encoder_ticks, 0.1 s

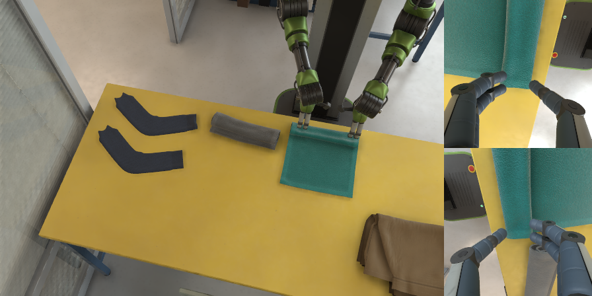R joints -22 -1 82 12 -111 23, 382 -86 872, 14 0 -99, 99 0 14, 34, tips 0 -26 145, 12 26 147, -12 25 146. L joints -18 -2 83 10 -112 19, 383 111 872, 13 0 -99, -99 0 -13, 34, tips 0 26 145, 12 -25 147, -12 -25 147. Torso joints 828. Base. Camera 1324 -147 2328, -45 -14 -88, -23 97 -3
1802,2040,2977,2184,789,2309,34,0,-26,145,12,26,147,-12,25,146,1846,2029,2989,2163,778,2263,34,0,26,145,12,-25,147,-12,-25,147,828,0,0,2048

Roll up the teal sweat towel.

1801,2039,2974,2184,793,2309,34,0,-26,145,12,26,147,-12,25,146,1844,2027,2988,2164,781,2263,34,0,26,145,12,-25,147,-12,-25,147,828,0,0,2048
